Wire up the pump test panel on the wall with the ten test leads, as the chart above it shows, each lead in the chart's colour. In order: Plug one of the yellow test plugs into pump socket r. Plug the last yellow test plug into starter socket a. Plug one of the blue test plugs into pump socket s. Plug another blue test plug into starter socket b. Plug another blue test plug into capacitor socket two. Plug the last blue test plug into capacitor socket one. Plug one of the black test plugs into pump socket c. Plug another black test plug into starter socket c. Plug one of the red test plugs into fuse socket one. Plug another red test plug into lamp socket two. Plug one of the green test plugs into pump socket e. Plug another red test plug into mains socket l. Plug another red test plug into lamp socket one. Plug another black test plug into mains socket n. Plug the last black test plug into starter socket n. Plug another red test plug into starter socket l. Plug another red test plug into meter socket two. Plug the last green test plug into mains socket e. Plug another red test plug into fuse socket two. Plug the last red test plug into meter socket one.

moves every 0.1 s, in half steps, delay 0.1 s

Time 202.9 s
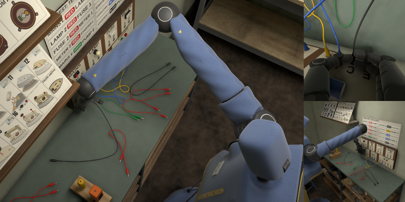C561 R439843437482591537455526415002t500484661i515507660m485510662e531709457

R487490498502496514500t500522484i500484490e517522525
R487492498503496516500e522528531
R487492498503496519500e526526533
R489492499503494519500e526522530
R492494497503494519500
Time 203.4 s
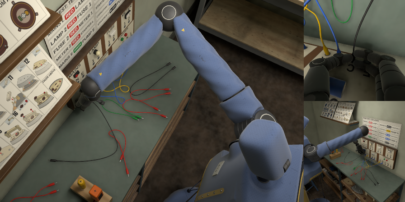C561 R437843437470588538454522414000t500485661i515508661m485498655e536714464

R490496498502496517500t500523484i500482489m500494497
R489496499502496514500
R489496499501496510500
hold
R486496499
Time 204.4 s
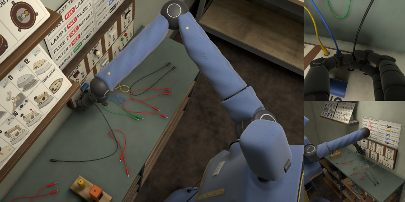C561 R437843437460583538454518413000t500485661i515508660m485497655e540716468

R503496495
hold
hold
Rt500520486i500483491m500497497
Rt500509491i500495495m500508501
Rt500496497i500508498m500518503
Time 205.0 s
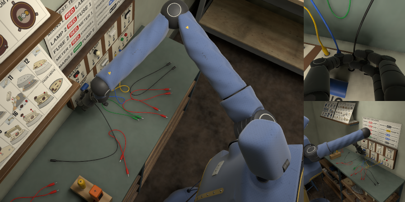C561 R438843437460583538454517413000t500486661i515509661m485499656e541716468

Rt500491499i500513499
Rt500489501i500513500m500518504
R502496496501500502500t500493500i500508501
Rt500498499
hold
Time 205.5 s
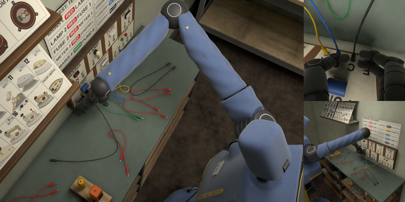C561 R438843436459583538454517413023t500476659i515522660m485521660e541716468

Rt500501500
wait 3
Re504512507
Re509536519
Re514554528
Re514562528
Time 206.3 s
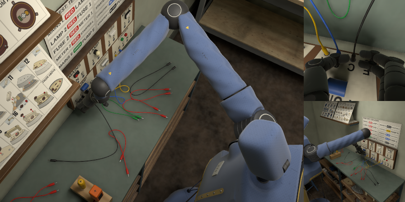C561 R438843436459583538454517413022t500477659i515522660m485522660e542721471

Re511564525
Re513564524
Re510566521
R502498499e511564519
Re513562518
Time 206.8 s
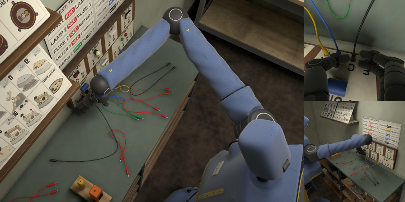C561 R438843436459583538455517413022t500477659i515522660m485522660e545736477

Re509562513
Re506564510
Re505562509
Re509560508
R502498499
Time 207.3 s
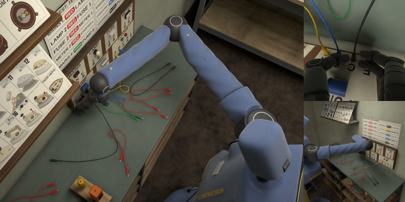C561 R438843437459583538455517413022t500477659i515522660m485522660e547751479

R502498499
hold
hold
hold
R511482488
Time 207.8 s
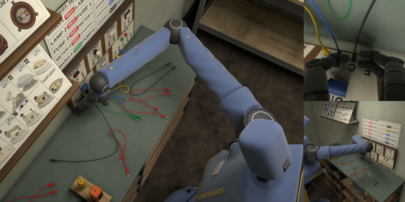C561 R438843437459583538455517413022t500477659i515522660m485522660e547753479

R521466479e500474500
R535456470e500444497
R542456460e499424493
R542460445499498496500e487406479
R532468427496496490500e469390461
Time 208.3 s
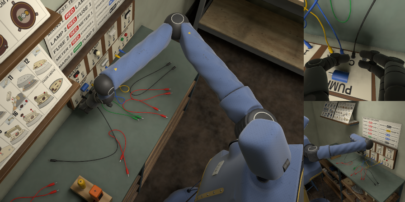C561 R445834430458583538455517412022t500477659i515522660m485522660e546736477

R492492414493492482500e441384432
R450512406490488479500e421406412
R425520401487486476500e412464415
R423520403486486475500e417500423
R425522401485484476500e419490414
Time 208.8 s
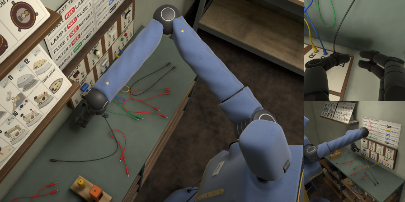C561 R437836407469591529466517408022t500477659i515522660m485522660e526718456

R426522403487484479500e421496410
R425518401486484481500e424520415
R425522401486484481500e426540418
R424524404486484481500e429542413
R427524404486484483500e431544406
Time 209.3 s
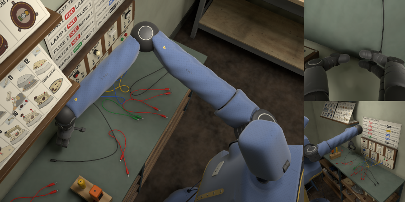C561 R417843381486598514482511402022t500477659i515522660m485522660e506722431

R432520410487484485500e440540407
R442520421488486486500
R447520440489488491500
R453528456492490494500
R463532479495494497500
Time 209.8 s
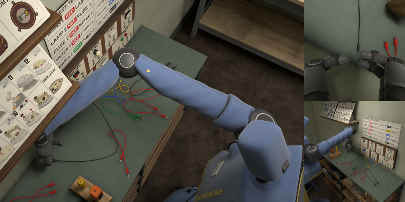C561 R401849361499600502496502400022t500477659i515522660m485522660e493731409

R472532495
R483526504
R490516504
R497506500
hold
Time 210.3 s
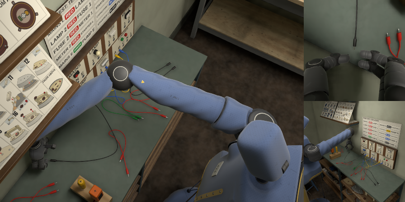C561 R395856360500600500497500400022t500477659i515522660m485522660e490737405

R500498497500500500500
hold
R503498497
hold
R503498497
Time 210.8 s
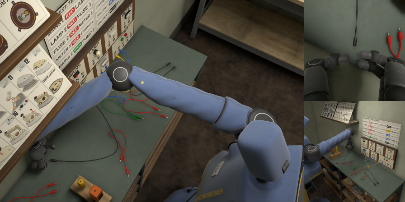C561 R395857360500600500497500400022t500477659i515522660m485522660e490737405

R511508498
R523518496500502500500
R530524495500504500500
R531526496
R531528496502504499500e503516513
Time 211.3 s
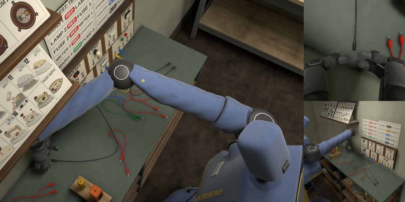C561 R400861360500600500496500400022t500477659i515522660m485522660e492739409

R529530496e502514509
R520528496500502500500
R511528498
R504524499
R502520499
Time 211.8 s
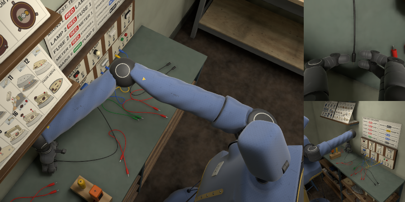C561 R405869359500600500494500400022t500477659i515522660m485522660e492743412

R500512497
R500508497
hold
Ri500500501
hold
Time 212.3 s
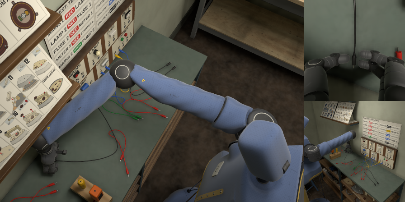C561 R404871359500600500494500400022t500477658i515522660m485521660e492744411

hold
R506500498
R509496498
R507500496i500500501
R505504496
R503506497
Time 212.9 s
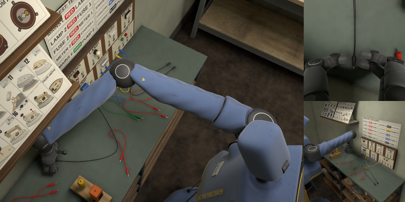C561 R405871359500600500494500400022t500477658i515521660m485521660e492744412

hold
hold
Rt500505500i500495500m500495500
hold
hold
Rt500503501i500496501m500496501
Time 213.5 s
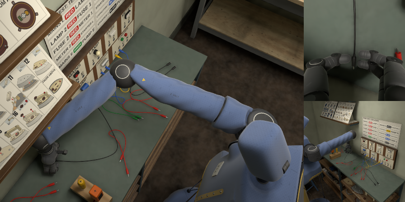C561 R405871359500600500494500400014t500481658i515517659m485518660e492744412

Ri500496501m500496501
Rt500502501i500496501m500496501
Rt500503500i500495500m500495500
Rt500501500i500495500m500498500
Rt500499500i500495500m500501500
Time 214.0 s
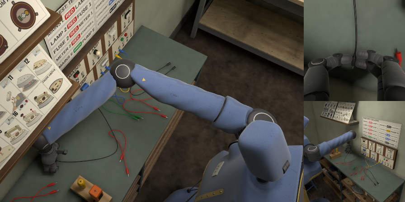C561 R405871359500600500494500400006t500484658i515512660m485513660e492744412

Ri500499500m500501500
Rt500503499i500498499m500497499
Rt500507497i500496498m500494498
Rt500509496i500494497m500492497
hold
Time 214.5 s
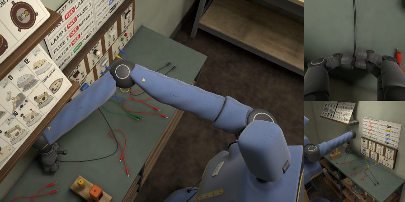C561 R405871359500600500494500400004t500484657i515510659m485512659e492744412

R503500497t500508496
R503492497
R503484497m500493497
R502476499
R503472497
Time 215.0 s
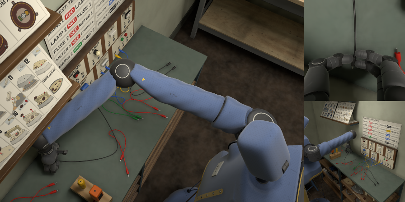C561 R405870359500600500494500400004t500485658i515510659m485512660e492743413

R503466497
R500472497
R500484497
hold
hold
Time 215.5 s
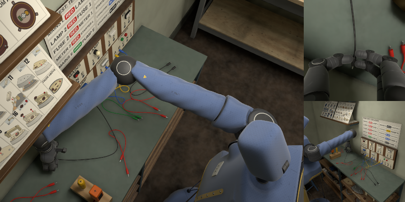C561 R405864359500600500494500400004t500485658i515510659m485512660e493740413

R517488507498502504500t500509495i500492496m500492496
R534476518495504510500t500510495m500491496
R550468530492504512500e549484595
R560466538492504512500i500492496e559484605
R569468546491504514500t500507496i500493497m500493497e570486611
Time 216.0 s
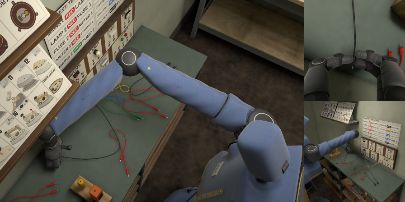C561 R413860364493600497492496400003t500486658i515510659m485512660e503736432

R580470555491506514500t500505498i500495498m500495498e583490616
R589470563492508512500t500503499i500497499m500497499
R594468569492508512500
R596462573492508512500e615498617
R594450575492508512500m500496498e623490608
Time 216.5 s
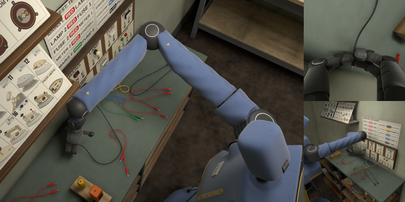C561 R435852380480597491486488402004t500485659i515510660m485512661e529733463

R583432571493508514500e628476595
R572418565496508514500
R557400556498506513500
R546390550498506513500
R538384547498506515500e608464544
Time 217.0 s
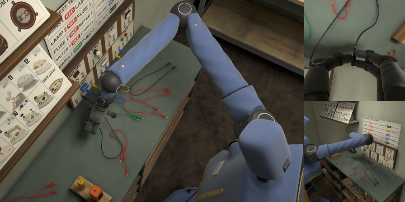C561 R453831398465593488482481403004t500485659i515510660m485512661e561725483

R536382548498506515500e608468539
R536382548496506517500e614476536
R538384549496508520500
R538384552496508522500
R537388555496508522500
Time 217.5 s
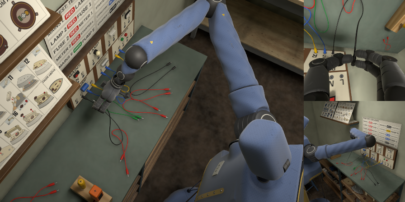C561 R463800412449585488479475406004t500485659i515510660m485512661e591719493

R541400565496510520500e627516527
R547416578495510518500e633528522
R553440594495510512500e633542519
R558468606494510505500e625550513
R556494610494510500500
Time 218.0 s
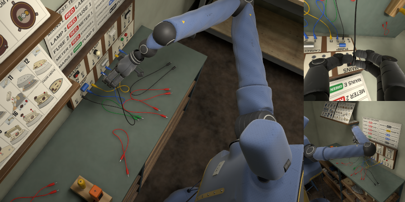C561 R475779433436576489476467409004t500485659i515510660m485512661e625727498

R556514610496508495500
R555522612498506494500
R558526612496506493500
R556530610496508493500
R555534609498506491500
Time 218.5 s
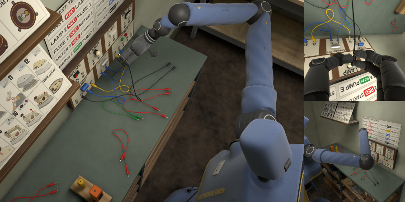C561 R490784464438578490468463412003t500485659i515510660m485511660e647740498

R549544605496504490500t500505498i500496498m500496498
R544558602495504488500
R537574595495502488500e526518493
R532586586497498487500t500506496i500495497m500494497
R527592577497496487500
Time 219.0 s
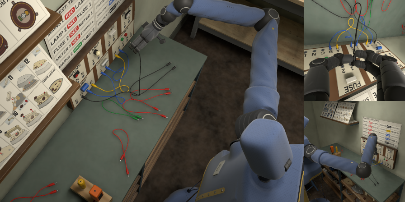C561 R502800492445583487463462415003t500485659i515510660m485511660e655747497

R523602572497496484500
R518602569495496486500t500507496i500494497m500494497
R512600566497496487500
R502594560498496489500t500508495i500493496m500493496e455494510
R489584552498496489500
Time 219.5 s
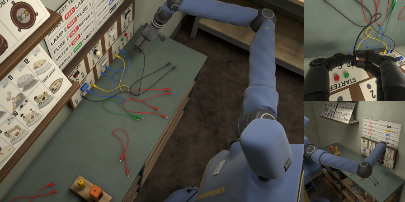C561 R507828511457588480463462415002t500485659i515510660m485511660e648748499

R473568542499498493500t500509495i500492496m500492496
R464556532500500494500
R462538520t500510494m500491496
R464526513t500511493i500491495
R473516505
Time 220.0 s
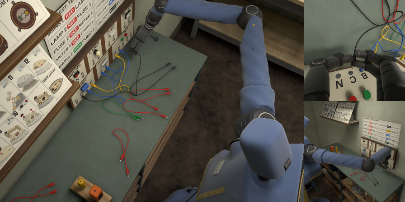C561 R499844521462590477462463415002t500485659i515510660m485511660e632746501

R480508501
R490502501
hold
R500496497501500502500
hold
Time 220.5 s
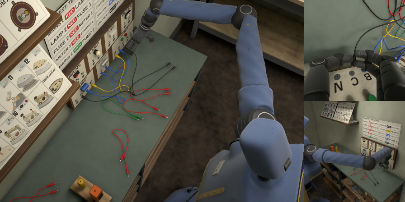C561 R495847522462590478462463415002t500486659i515510660m485511660e629747501

hold
hold
R496494501
R490490504
R487490503
R487494503e476490500
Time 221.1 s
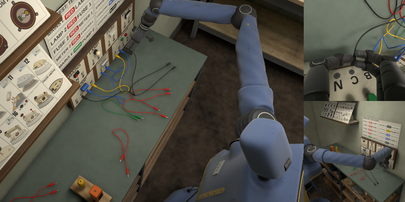C561 R493846523462590478462463415002t500486659i515510660m485511660e627746501

R489498502e476494500
R491498502
R496498501
R497498500
R497496497
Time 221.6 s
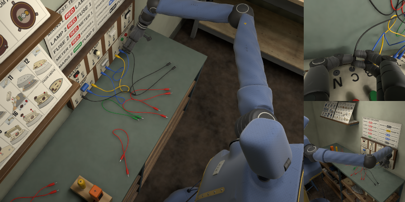C561 R491846524462590478462463415002t500486659i515510660m485511660e624745501

hold
R500496497
hold
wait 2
R500494500t500510495i500492496m500492496
R500490500500502503500t500508495i500493496m500493496
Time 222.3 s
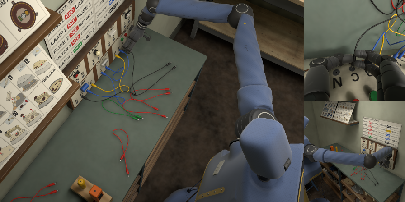C561 R490846524462590478462463415002t500486659i515510660m485511660e624745501

R501488502500506506500t500507496i500494497m500494497
R501486502501510507500
R500486503501510507500m500494497
R500486503501508507500t500506496i500495498
R498488501500506506500
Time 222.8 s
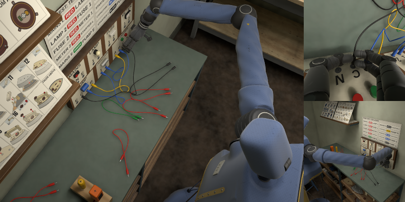C561 R490844525456588481458461418002t500485659i515509660m485511661e629747501

R497488503i500496498
R497490503501502502500m500495497
R496490501
hold
hold
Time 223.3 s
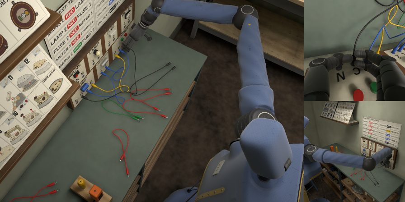C561 R489844526455587482457461418002t500485659i515508660m485511661e630747501

Rt500506496
R502492499
hold
hold
hold
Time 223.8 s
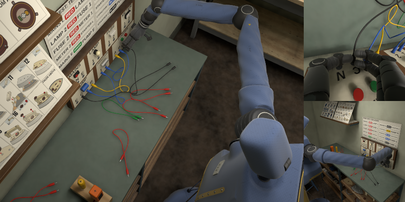C561 R490843526454587482457461418002t500485660i515508660m485511661e630747501

R499494498t500508496i500495498m500494497
R496492498t500513492i500491495m500489494
R494490500500500503500t500519487i500486491m500484490
R493490501501500504500t500520486i500485491m500483490
R493488501502502506500t500521486
R490486501504502507500
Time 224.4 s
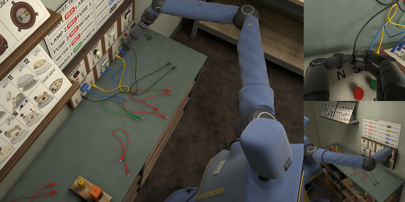C561 R489843526453587483457461419001t500485660i515508660m485508659e631747501

R490488501505502509500
R487488501505504509500t500521486i500482490m500494498
R486490499506504510500
R484490500506502510500
R483494499505502509500
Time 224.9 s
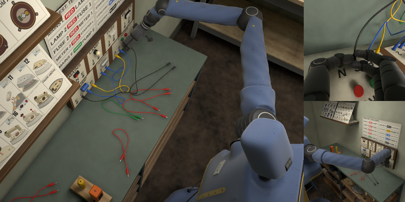C561 R489842527447584488457461419000t500487660i515510661m485498656e637749500

R483494499505502509500
hold
hold
Rt500521485i500480489m500494496
R490490495500498503500
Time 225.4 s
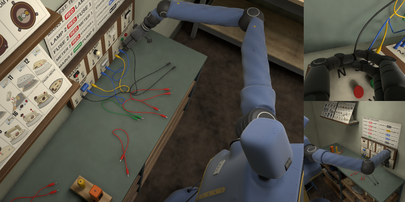C561 R488843527444583490457461419000t500487660i515510661m485498656e638750500

hold
hold
R497494497
R502496496
R505496496
hold
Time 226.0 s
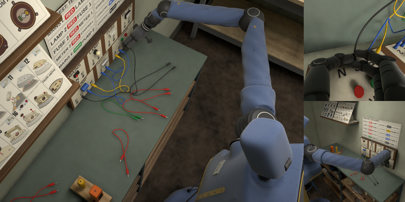C561 R488843527444582490457461419000t500487660i515510662m485498656e639750500

hold
Rt500519486i500483489m500496497
Rt500508493i500494494m500507501
Rt500495498i500507497m500514502
Rt500489500i500511498m500521504
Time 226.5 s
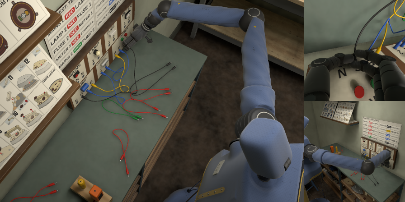C561 R488843527444582490457461419000t500487660i515511661m485501656e639750500

Rt500488501i500512500m500518504
Rt500493500i500508501
Ri500503500
hold
hold
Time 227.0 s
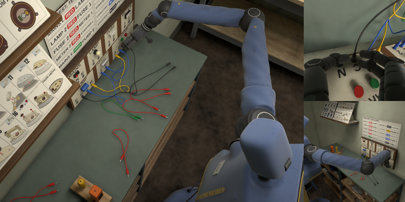C561 R488843527444582490458461418022t500477658i515522660m485521660e639750500

Rt500501500
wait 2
R514482495
R530468495
R546458492
R558458484502498499500
R567464473506488498500
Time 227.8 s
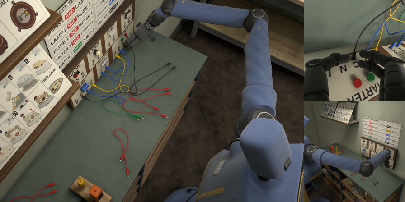C561 R495837526443582490458461418022t500477658i515522660m485521660e649751499

R569470464514474495500
R559486462523458493500
R544496462532446494500
R534504463534438494500
R531508462533436495500
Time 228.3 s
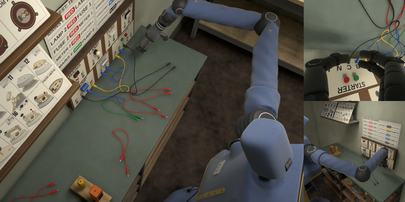C561 R510833518450586489487480403022t500477658i515522660m485521660e659752496

R529508464533434495500
R529506464530434495500
R529506464530434495500
R530508461530434495500
R531508462530434495500
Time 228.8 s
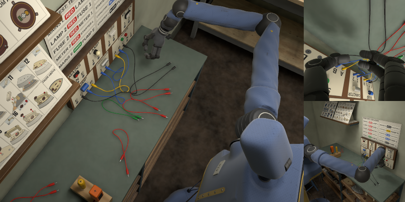C561 R519836509460591488546508411022t500477658i515522660m485521660e660752496

R531508462529436496500
R531508462527436498500
R532508461524436497500
R532506461523436496500
R531508462523438496500
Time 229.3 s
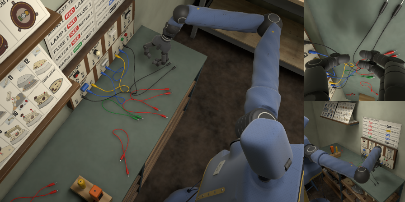C561 R527839499469594490587524457022t500477658i515522660m485521660e662753496

R530508461520438496500
R531508460520436496500
R532508461520434496500
R532508461519434494500
R531508460516432494500
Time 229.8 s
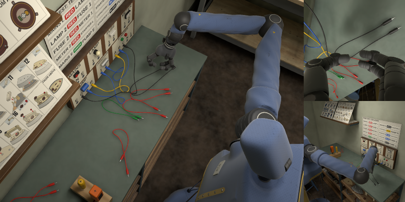C561 R536842490477597492595524518022t500477658i515522660m485521660e663754495

R532508461516432494500
R532510461515432493500
R532508461513430494500
R531508460512430492500
R534508460512430492500
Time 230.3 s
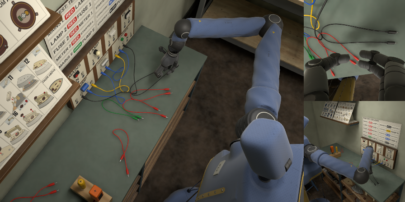C561 R544845480487599494566513574022t500477658i515522660m485521660e662754496

R531508462510432494500
R529508464509436495500
R523506472506452495500
R515502481503468495500
R509500486502478496500
